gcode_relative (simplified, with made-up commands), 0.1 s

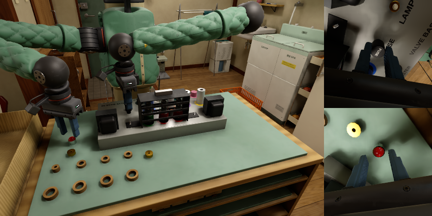R 716 -292 61, 1 0 -100, -50 -87 -1, 38. L 648 -88 100, 0 0 -100, -99 -16 0, 24. Base. Camera 1303 -129 470, -83 22 -51, 25 97 0

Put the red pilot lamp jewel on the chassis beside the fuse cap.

T2 G91 G1 X0.0 Y0.0 Z0.0 A0.1 B0.0 C-11.5 S15.9
